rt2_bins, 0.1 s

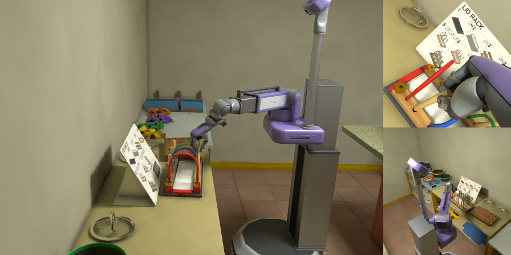R 576 457 1042, 1 0 -100, 97 24 1, 5, tips 17 38 121, 24 57 122, 7 59 123, -8 29 64, -17 31 56. Base. Camera 657 2103 1659, -3 -96 -29, -100 2 2

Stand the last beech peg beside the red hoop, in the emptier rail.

0 127 128 126 128 128 128 255 128 128 128 128 128 128 128 128 128 128 128 128 128 128 128 128 128 128
